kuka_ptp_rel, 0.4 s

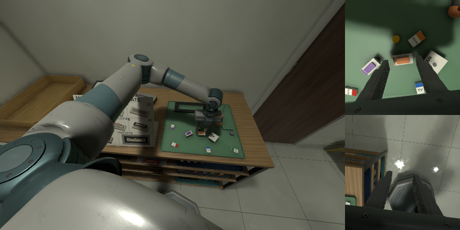R joints 108 89 -102 125 -86 95 -75, 405 -498 240, 0 1 -100, -94 -35 -1, 44. L joints 84 22 -104 103 -100 76 106, 548 49 60, 0 0 -100, 39 -92 0, 58. Torso joints 767. Base. Head 27 50. Camera 124 33 668, 57 29 -77, 45 -89 0

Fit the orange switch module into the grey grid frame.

L: PTP_REL {A1 -0.43, A2 -0.28, A3 -1.14, A4 -0.88, A5 -0.51, A6 -1.26, A7 -0.30}
